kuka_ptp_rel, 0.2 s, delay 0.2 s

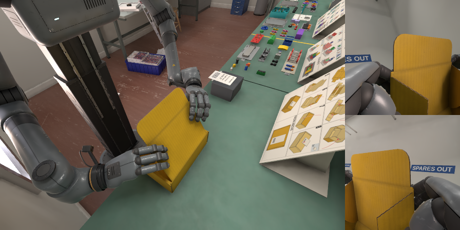R joints -15 13 3 103 106 -55 -73, 475 -131 936, 35 76 -55, 57 29 77, 47, tips 16 14 124, 27 80 125, 6 76 125, -15 77 121. L joints 0 42 -50 98 18 27 26, 475 46 936, 39 -75 -53, -53 28 -80, 48, tips 17 -15 124, 26 -79 125, 6 -79 125, -15 -79 121. Torso joints 787. Base. Camera 664 -266 1347, -45 51 -73, 80 60 -6

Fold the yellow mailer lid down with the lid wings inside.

R: PTP_REL {A1 0.22, A2 1.19, A3 -1.01, A4 0.83, A5 -1.54, A6 1.29, A7 5.56}
R: GRIP(43.3)
R: SET_index({index_x 0.0, index_y 0.2, index_z -1.2})
R: SET_middle({middle_x 0.0, middle_y -3.0, middle_z 0.0})
R: SET_ring({ring_x 0.3, ring_y -2.7, ring_z 0.0})
L: GRIP(47.0)
